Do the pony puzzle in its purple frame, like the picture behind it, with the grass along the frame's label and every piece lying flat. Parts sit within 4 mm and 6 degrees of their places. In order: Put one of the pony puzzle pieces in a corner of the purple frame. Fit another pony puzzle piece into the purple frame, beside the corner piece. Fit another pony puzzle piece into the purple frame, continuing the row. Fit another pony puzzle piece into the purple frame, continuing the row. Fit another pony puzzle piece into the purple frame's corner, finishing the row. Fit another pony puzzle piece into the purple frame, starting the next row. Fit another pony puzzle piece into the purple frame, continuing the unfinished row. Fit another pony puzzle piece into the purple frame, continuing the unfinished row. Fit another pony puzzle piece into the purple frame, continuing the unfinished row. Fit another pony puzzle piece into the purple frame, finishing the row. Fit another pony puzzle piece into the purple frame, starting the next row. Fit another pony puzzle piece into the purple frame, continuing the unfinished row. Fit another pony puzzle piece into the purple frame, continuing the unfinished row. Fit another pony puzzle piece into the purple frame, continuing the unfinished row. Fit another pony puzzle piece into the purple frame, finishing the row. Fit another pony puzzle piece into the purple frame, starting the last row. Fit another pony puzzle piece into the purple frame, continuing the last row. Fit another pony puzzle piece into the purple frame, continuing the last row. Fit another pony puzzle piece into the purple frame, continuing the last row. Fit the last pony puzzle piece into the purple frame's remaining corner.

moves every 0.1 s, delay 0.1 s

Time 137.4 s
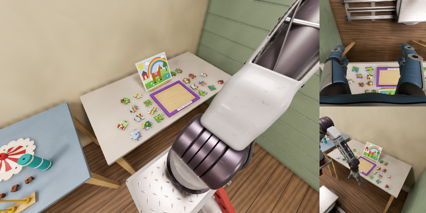C553 R628628364500600500418500442126t518426647i518574647m482574647r482426647e581494323

hold
B500496500
B500487500
B500473500
B500460500
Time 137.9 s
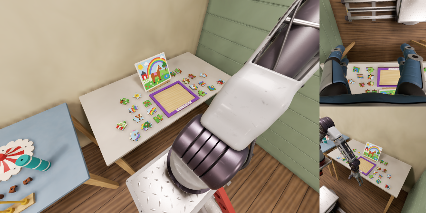C552 R627629366500600500419500442126t518426647i518574647m482574647r482426647e579496324

B500448500
B500440500
B500435500
B500434500
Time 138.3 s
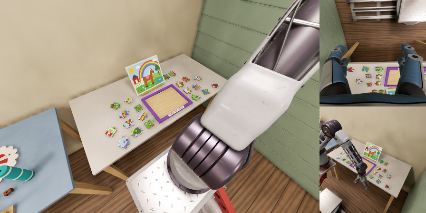C552 R631625369500600500419500441126t518426647i518574647m482574647r482426647e582492324

B500436500
B500440500
B500447500
B500456500
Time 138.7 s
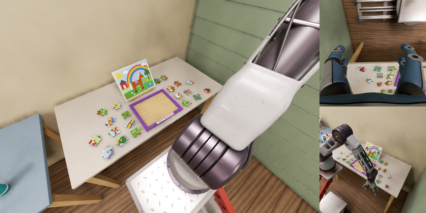C553 R631627366500600500419500441126t518426647i518574647m482574647r482426647e582493322

B500468500
B500482500
hold
hold
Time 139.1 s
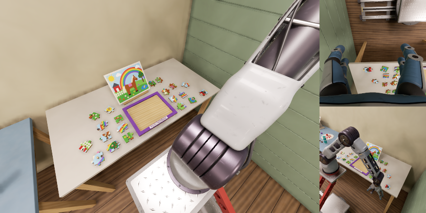C553 R625628360500600500419500441126t518426647i518574647m482574647r482426647e578494318

hold
hold
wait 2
R500499500
Re496502500
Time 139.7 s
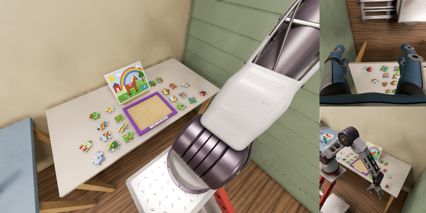C552 R629628367500600500419500442126t518426647i518574647m482574647r482426647e583494325

R500500500e494504500
R499502501e495505501
hold
hold
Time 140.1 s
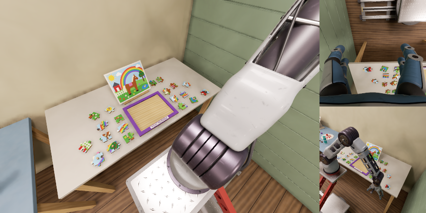C552 R629621359500600500419500441126t518426647i518574647m482574647r482426647e581489317

hold
R491497500t500503500i500497500m500497500r500503500
R480493500t500506500i500494500m500494500r500506500
R467489500t500509500i500491500m500491500r500509500
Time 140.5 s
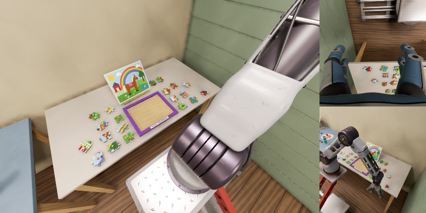C552 R626620359500600500419500441126t518428647i518572647m482572647r482428647e580488317

R458487500499500500500t500511500i500490500m500490500r500510500
R451485500t500509500i500489500m500489500r500511500
R447484501t500507500i500489500m500489500r500511500
R445483500t500505500i500489500m500489500r500511500
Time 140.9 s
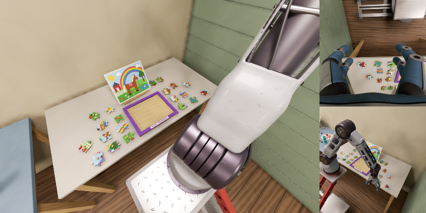C552 R609615359501600499419500441103t518440647i518559647m482559647r482441647e570481314

R445482500t500505500i500489500m500489500r500511500
R446483500t500506500i500489500m500489500r500511500
R446483501t500507500i500489500m500489500r500511500
R446483500t500508500i500489500m500489500r500511500
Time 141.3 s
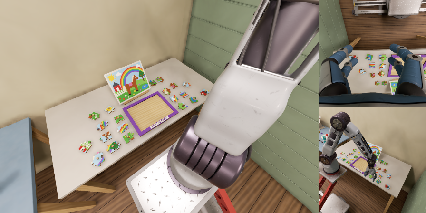C552 R586608359501600499419500441083t518447647i518546647m482546647r482454647e555473309

R445483500t500509500i500489500m500489500r500511500
R445483500t500509500i500488500m500488500r500512500
R445483501t500509500i500488500m500488500r500512500
R446483500t500509500i500488500m500488500r500512500
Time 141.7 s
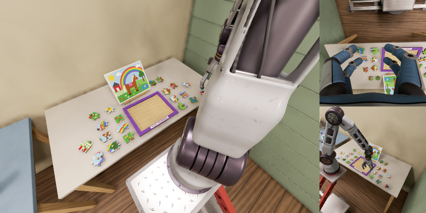C552 R563601359501600499419500441060t518458647i518533647m482533647r482467647e542468302

R446483501t500509500i500488500m500488500r500512500
R446483500t500510500i500494500m500494500r500506500
R445483501t500511500i500494500m500494500r500506500
R445483501t500511499i500496499m500496499r500504499
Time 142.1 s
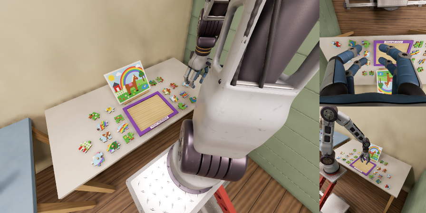C552 R541593359501600499419500441037t518469647i518522647m482522647r482478647e532465294

R445483501t500508500
R446483501t500509497i500485495m500485495r500515495
R446483501500500501500t500501500i500499500m500499500r500501500
R445482501t500502500
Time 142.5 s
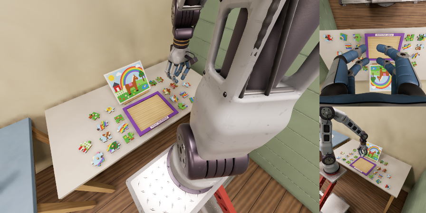C552 R518587359501600499419500441016t518481646i518513645m482513645r482487645e527463288

R445482501t500508498i500493497m500493497r500507497
R445483501t500519492i500476488m500476488r500524488
R445483501500500501500t500500501i500503501m500503501r500497501
R445483501
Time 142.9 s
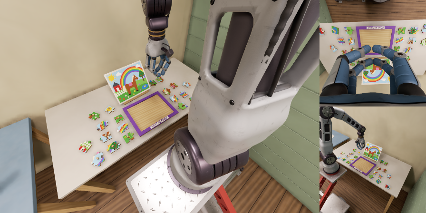C552 R496579359501600499419501441000t518491642i518503641m482506642r482494642e522463286

R445483501
R445483501
R445483501
R446483501
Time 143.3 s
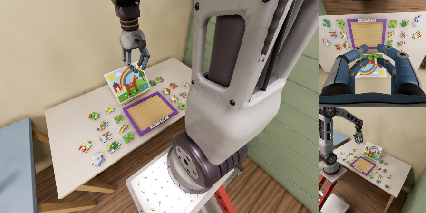C552 R473572360501600499419501441019t518482647i518517646m482517646r482483646e517464289

R446483501
R446483500
R446484500
R448484500
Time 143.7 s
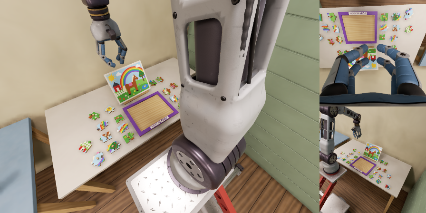C552 R451565360501600499419501441019t518482647i518517646m482517646r482483646e508466293

R452485501
R459487500
R466490500
R473492500
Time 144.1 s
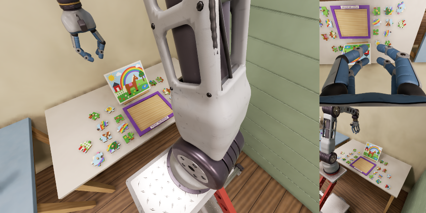C552 R432559360501600499419500441019t518482647i518517646m482517646r482483646e498470297

R480494501
R489496500
R496499500
hold
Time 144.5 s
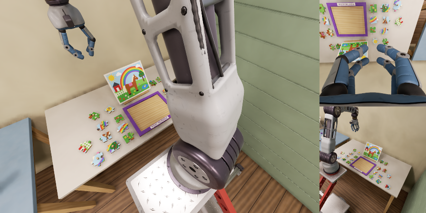C552 R425557360501600499419500441019t518482647i518517646m482517646r482483646e493472299

hold
hold
R500501500
R499504501e500503501
R499509501e500507502
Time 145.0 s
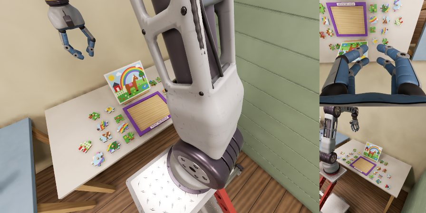C552 R425557360501600499419500441019t518482647i518517646m482517646r482483646e493472299

R499513502e500510502
R500514501e500511502
R500517501e500513502
R499521500e500515503
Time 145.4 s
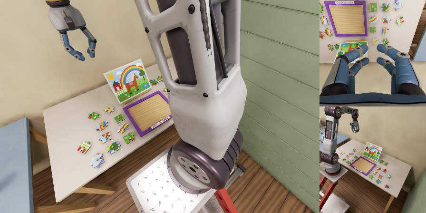C552 R427556364500600499419500442019t518482647i518517646m482517646r482483646e495470304

R499524500e500517503
R500526500e500518503
R501526501e500518503
R501522500e501517502
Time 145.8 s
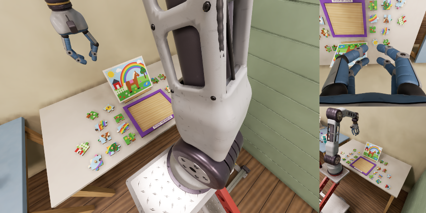C552 R429561357500600499419500442019t518482647i518517646m482517646r482483646e497471297

R500520500e501517502
R500522500e500518502
R500521500e501518502
R500519500e501518501
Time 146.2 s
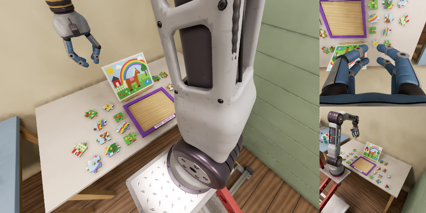C553 R433566356501600499419500442019t518482647i518517646m482517646r482483646e501474298

R500521500e501519501
R500523500e500520502
R500522499e501519501
R500520499e501519501
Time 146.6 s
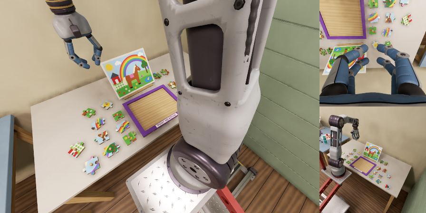C552 R435566357500600499418500442019t518482647i518517646m482517646r482483646e503474299

R500521499e501519501
R501523500e501520501
R501522500e501520501
R500522500e501520501
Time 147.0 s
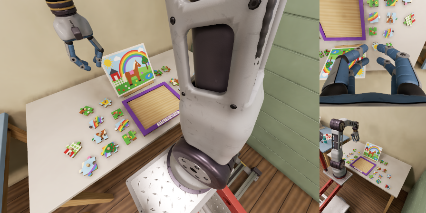C552 R436563348501600499419500442019t518482647i518517646m482517646r482483646e505469291

R500522499e501520501
R500522500e501520501
R500520500e501520500
R500522500e501520501
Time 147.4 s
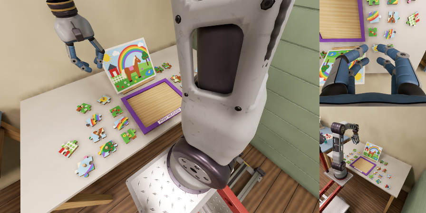C553 R437564346501600499419500441019t518482647i518517646m482517646r482483646e506469290

R500522500e501520500
R500522500e501520500
R501520499e501520500
R501520499e501520500
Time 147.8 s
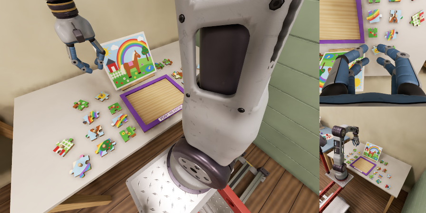C553 R438560345500600499419500441019t518482647i518517646m482517646r482483646e507465290

R500521500e501520500
R500521500e500521500
R500522500e501521500
R500522500e501521500
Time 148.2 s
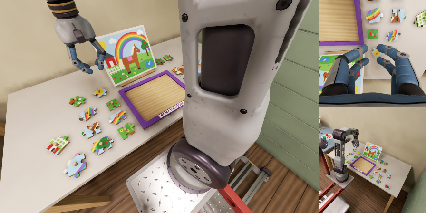C553 R440564343501600499418500442019t518482647i518517646m482517646r482483646e508468287

R500521500e501521500
R501521499e501521499
R501521499e501521499
R500521500e501521499
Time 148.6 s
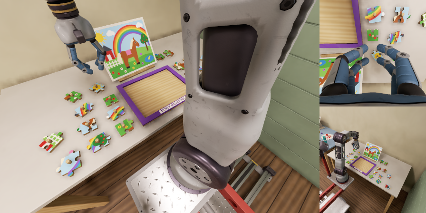C553 R439564344501600499419500442019t518482647i518517646m482517646r482483646e508468288

R500520500e500522499
R500522500e500522499
R500522500e500522499
R500522500e500522499
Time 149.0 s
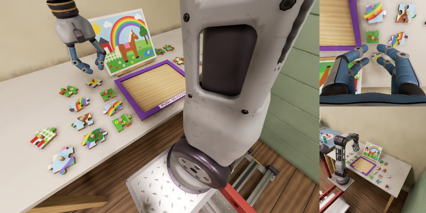C551 R441561347501600499418500443019t518482647i518517646m482517646r482483646e509466290

R500521500e500522499
R500520500e501522499
R500517500e501522498
R500514500e502520498
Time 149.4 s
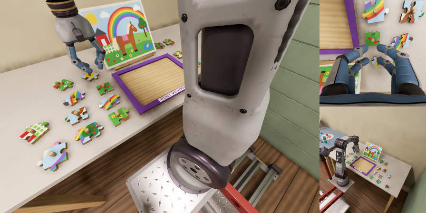C552 R441563344501600499418500443019t518482647i518517646m482517646r482483646e509468287

R500511500e501514499
R500507500e500508500
hold
R500502500
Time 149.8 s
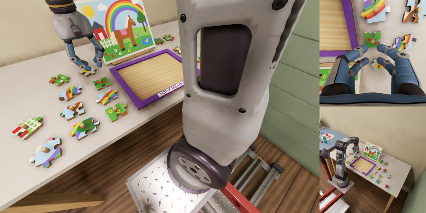C552 R440560348501600499419500442019t518482647i518517646m482517646r482483646e509468292

hold
R500501500
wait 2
R500506500501499501500
R499514500
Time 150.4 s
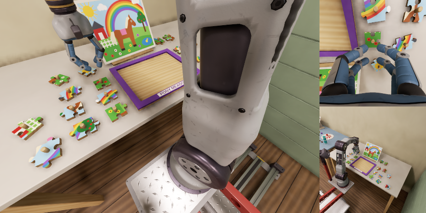C552 R440560348501600499419500442019t518482647i518517646m482517646r482483646e509468292

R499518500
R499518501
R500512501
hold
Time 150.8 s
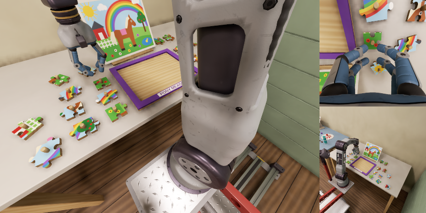C552 R439566349500600500419500441019t518482647i518517646m482517646r482483646e508468293

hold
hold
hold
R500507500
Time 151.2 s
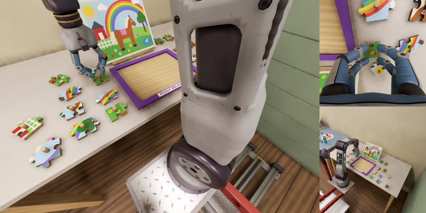C552 R440568349500600500419500441019t518482647i518517646m482517646r482483646e507468293

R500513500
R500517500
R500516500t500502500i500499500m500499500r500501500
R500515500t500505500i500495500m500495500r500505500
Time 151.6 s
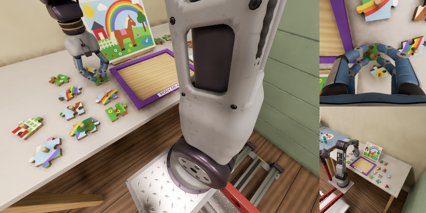C552 R440573349500600500419500441019t518482647i518517646m482517646r482483646e506469294

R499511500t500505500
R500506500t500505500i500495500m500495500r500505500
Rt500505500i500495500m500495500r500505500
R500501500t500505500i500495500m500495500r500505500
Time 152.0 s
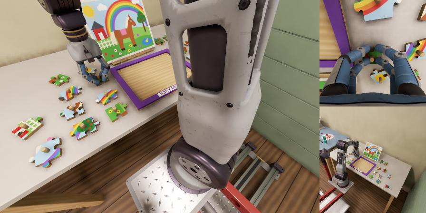C552 R440576349500600500419500441009t518488647i518513646m482513646r482487647e504470296

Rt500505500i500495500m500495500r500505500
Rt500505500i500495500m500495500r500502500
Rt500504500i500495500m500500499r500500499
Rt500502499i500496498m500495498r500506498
